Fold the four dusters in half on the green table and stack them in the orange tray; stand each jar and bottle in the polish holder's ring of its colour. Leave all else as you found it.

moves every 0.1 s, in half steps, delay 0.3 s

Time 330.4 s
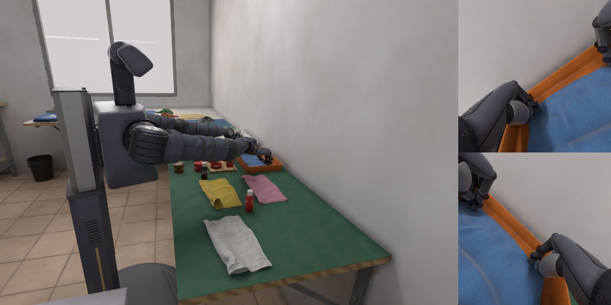C519 R554626568537592514581460543000t515550621i522551626m508552625r487547621l473549609e497575473 L541626614540591508412541476000t512443618i521455624m501448625r487453621l472451609e428578577

R498500499 L486500496
L484500495
R498500499 L485500494
L488500497
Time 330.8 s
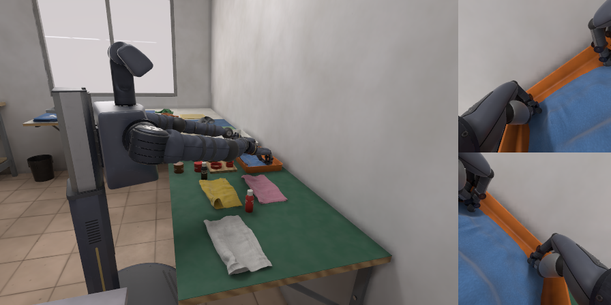C519 R553626568537592514581460543000t515550621i522551626m508552625r487547621l473549609e498575473 L538626613540591508412541476000t512443618i521455624m501448625r487453621l472451609e424576580

L492500498
hold
L501500498
hold
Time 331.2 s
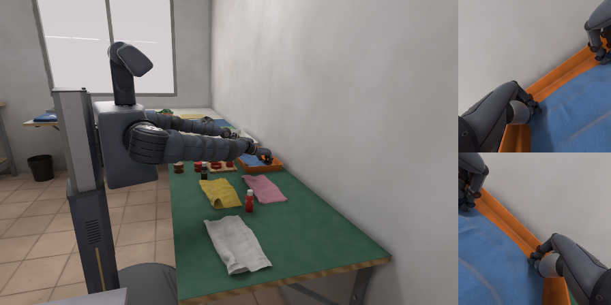C519 R553626568537592514581460543000t515550621i522551626m508552625r487547621l473549609e498575472 L536626613540591508412541476000t512443618i521455624m501448625r487453621l472451609e421575583

hold
hold
hold
hold
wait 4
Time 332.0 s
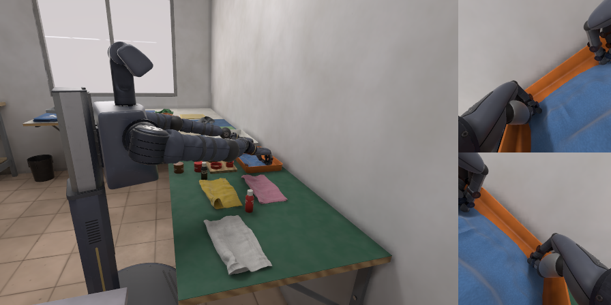C519 R553626568537592514581460543000t515550621i522551626m508552625r487547621l473549609e498575472 L536626613540591508412541476000t512443618i521455624m501448625r487453621l472451609e421575583

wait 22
R500496500t506531480i496477488 L500496500t508476484i498518490
R500490500t505528483i497479489m497489494 L500492500t507480488i498515492m504511495
R500488500t504519490i497485493m497492496r500502500l500502500 L500488500t506488494i499510495m503508496r500498500l500498500
R500488500t502502498i498496497m498498498r500506500l499506500 L498486499t504504502i500499500m502503498r500494500l500494500
R500488500t502487503i499507500m500506500r500508500l500510501 L500486500t502519505i501488502m500495499r500492500l500491500
R500488500i497507501m500504500r500507500l500506500 L500488500499500502500t503518505i502491502m502498499r500493500l500494500
R498490499500500504500t501483503i500509501m500508501r500509500l500507500 L501490498497500505500t501522505i502487503m501493500r500491500l499492500
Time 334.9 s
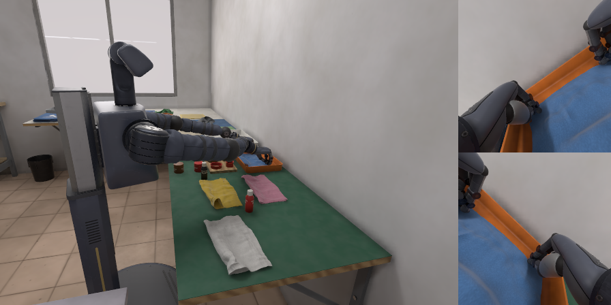C519 R553624568537592514581460543000t514551621i524548625m504551625r487548621l473550609e498574472 L536624613540591508412541476000t512444619i519454624m502447626r487452621l472450609e420574584

R497490498498500508500t501488503i500506501m500505501r500506500 L502490497498500508500t501520505i502488504m501497500r500495500l500496500
R496490495496500514500t500491501i499507500m500507500r500508500l500508500 L503490495496502514500t500524505i502483505m500491501r500492500l500492500
R496492495496500519500t500496501i499504500m500503500r500504500l500505500 L503492495495502520500t500521505i503485505m501495501r500498500l501497500
R496494495494500522500t500494500i499505500m500505500r500505500l500506500 L505492496494502522500t499526505i503482505m500490501r500494500l501493500
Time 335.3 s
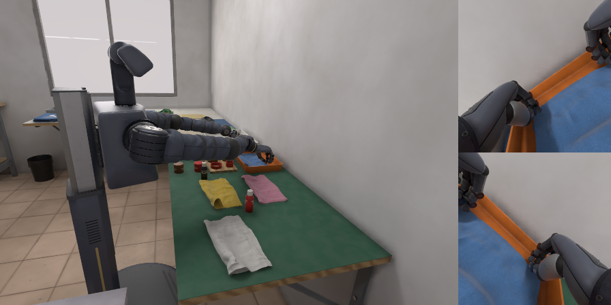C519 R553622568535593513582463543008t515535624i522558626m504559625r487559621l472560609e499573472 L536622612537593506411538475000t513447617i521454622m503445624r487441621l472440609e421572583

R495496497494500522500i500504500m500504500 L504492493495502520500i501491501m501495500
R496496500497500512500 Lt500506501i499495500e521498487
L500498500498500503500t501502501e508516491
Li499499499e502526492
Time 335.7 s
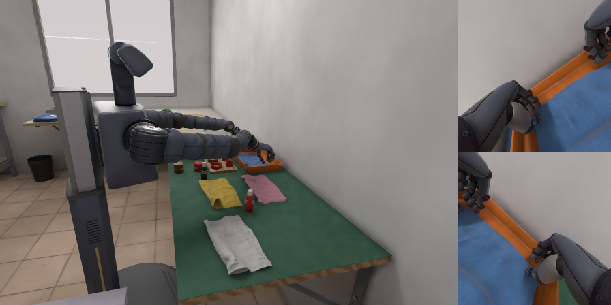C519 R551621567520598510587478544020t515529624i521564626m504564625r487565621l472567609e499571473 L536620611523597502406522476020t512471622i524437627m503436625r487436621l473433609e428569580

Lt502499501i499500499e500528493
Le501526491
Le504526489
Lt501499501i499500499e505526487
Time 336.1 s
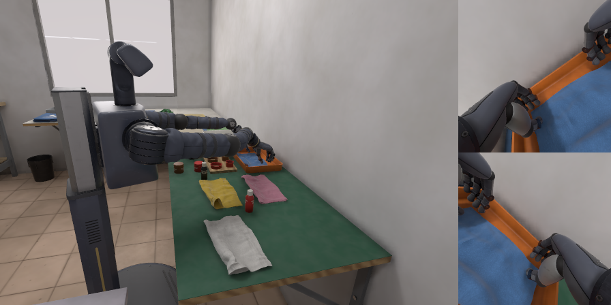C519 R551620567518598509587479544023t515528624i521565625m504566625r487565621l472567609e499570473 L536620611521598501405520475024t513473623i523434627m504435625r487434621l473432609e429573578

Le506526485
Le506524485
Le507522483
Le510520483
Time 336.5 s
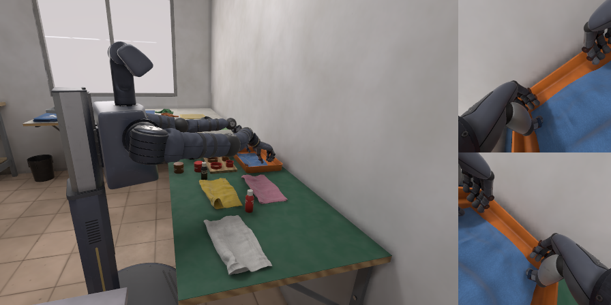C519 R551620567518598509587479544023t515528624i521566625m504566625r487565621l472567609e499570473 L536620611521598501405520475023t514472624i522435626m504435625r487434621l473432609e430579575

L501498498e511518481
Le512518479
Le513518478
Le514516476
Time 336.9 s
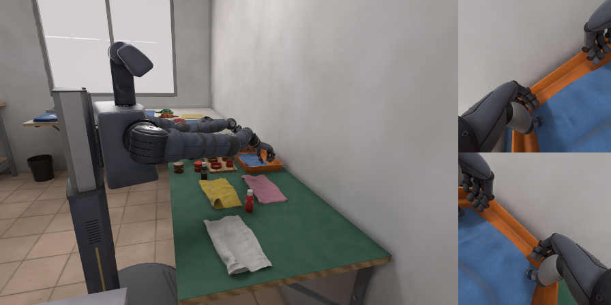C519 R551620567518598509587479544023t515528624i521566625m504566625r487565621l472567609e499570473 L536620611521598501405521475022t515471624i521434625m504435625r487434621l473432609e432583571

Le516512477
Rr500501500l500501500 Lt500501500r500499500e516508477
R499500497499500506500 L503500499500500504500
R499502497497500512500 L504502498497500512500
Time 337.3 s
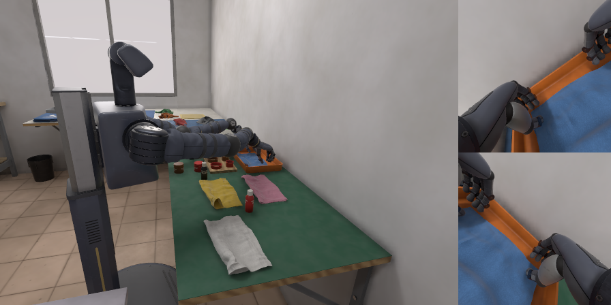C519 R551620567518598509587479544023t515528624i521566625m504566625r487565621l472567609e499570473 L536620611521598501405521475022t515471624i521434625m504435625r487434621l473432609e436587566

R499504497496500514500 L505504499498500515500
R498508499496500514500 L505506499496500514500
R497510498496500511500 L505508499497500512500
R497510498498500508500 L503510499499500509500
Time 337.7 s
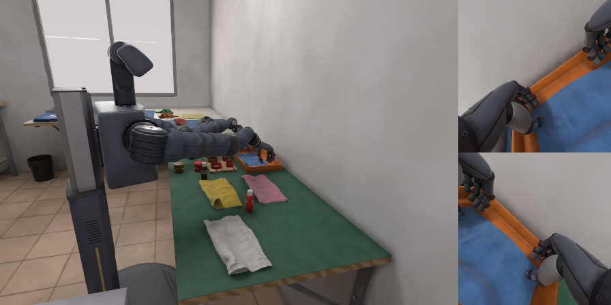C519 R550621566511599508589487545023t515528624i521566625m504566625r487566621l472568609e497570475 L537621611514599499404513475023t515472624i521434625m504435625r487433621l473432609e440581564

R498510499499500506500 L502510497500500504500
R500510500 L499508497
R500508500 L498508499
R500506500 L497508501
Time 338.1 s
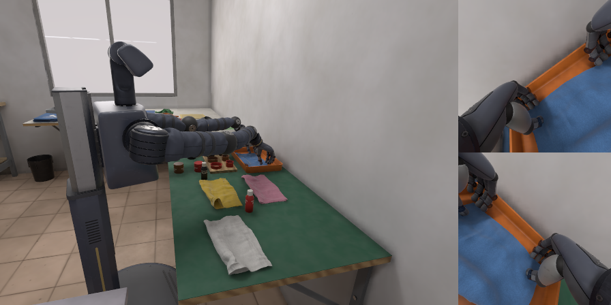C519 R550623566504600506589494545023t515528624i521566625m504566625r487566621l472568609e494569478 L537623610507600498403506475023t515472624i521434625m504435625r487433621l473432609e445568563

R500506500 L500506500
R500506500 L501506498e505484496
R500504500 L500504500e504482498
R500504500 Le501488498
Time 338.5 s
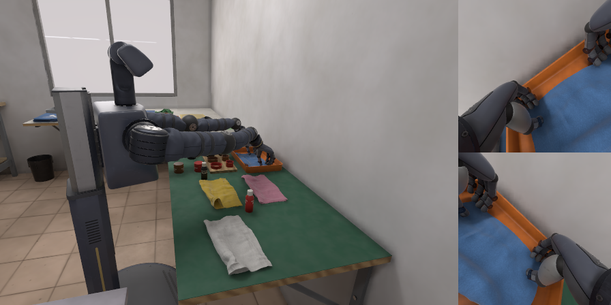C519 R550625566504600505589494545023t515528624i521566625m504566625r487566621l472568609e494570478 L537625610507600498403506475023t515472624i521434625m504435625r487433621l473432609e445569563

hold
Rt501499500
hold
hold
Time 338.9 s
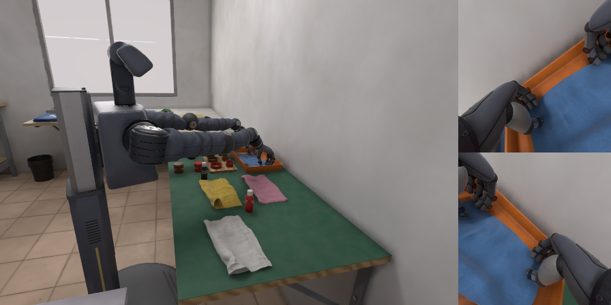C519 R550625566504600506589494545023t514528624i521566625m504566625r487566621l472568609e493570479 L537625610507600498403506475023t515472624i521434625m504435625r487433621l473432609e446566562

hold
R500504500
Lt501500500
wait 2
R500496500t502499501 L502496501e495512501
R500492500 L500492500e494530503
R500490500t501500501 L498490499e492530505
R497488498499500502500t499501500 L497488498
R490490494500500504500 L490490494498500503500t499500500
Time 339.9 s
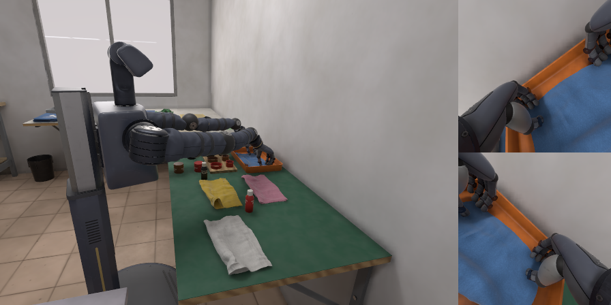C519 R550625566504600505589494545024t516527625i521566625m504566625r487566621l472568609e494570478 L537625610507600498403506475023t516472624i521434625m504435625r487433621l473432609e445570563

R484492488499500506500 L483494490499500506500
R481496484498500508500e526496476 L482494487499500506500
R480498486498500508500e521492480 L482498487498500508500
R487498490499500506500 L488498493
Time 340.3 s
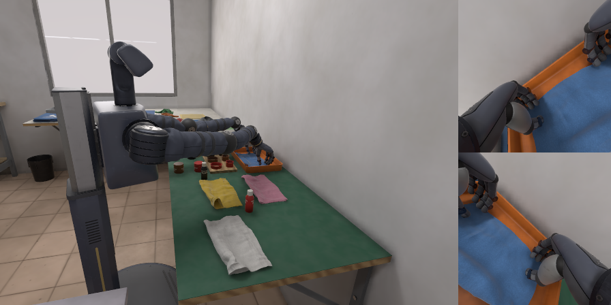C519 R547622564500600505589498545023t515528625i521566625m504566625r487566621l472568609e497570475 L534623608504600497403503475023t515472624i521434625m504435625r487433621l473432609e442577563

hold
hold
hold
B503500500
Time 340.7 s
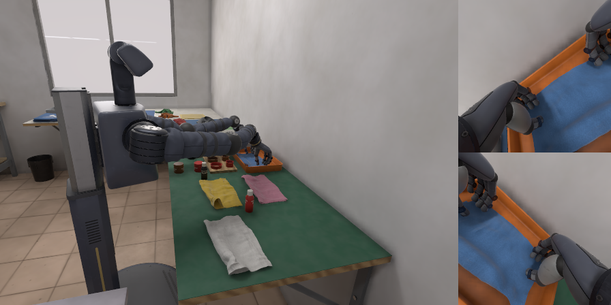C519 R545622563497600504589501545023t515528625i521566625m504566625r487566621l472568609e500569472 L532622607501600496403500475023t515472624i521434625m504435625r487433621l473432609e441581564

B512500500
B518500500
B516500500
hold
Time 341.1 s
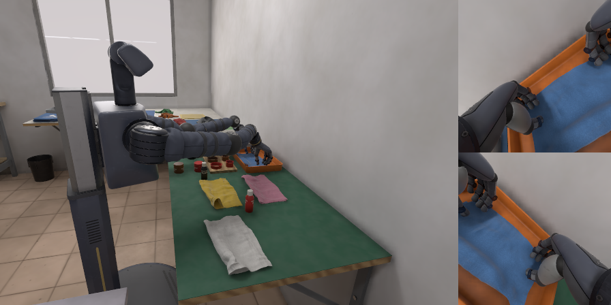C519 R546621563497600504589501545023t515528625i521566625m504566625r487566621l472568609e502569473 L534622608502600496403501475023t515472624i521434625m504435625r487433621l473432609e443581565

hold
hold
hold
hold
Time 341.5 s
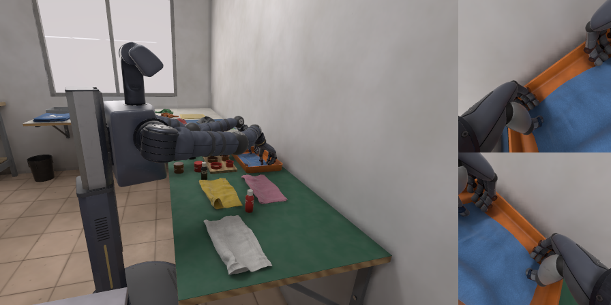C519 R551623567496600503589502545023t515528625i521566625m504566625r487566621l472568609e505569476 L539623611501600496403500475023t515472624i521434625m504435625r487433621l473432609e446581567

hold
hold
L497496498
hold
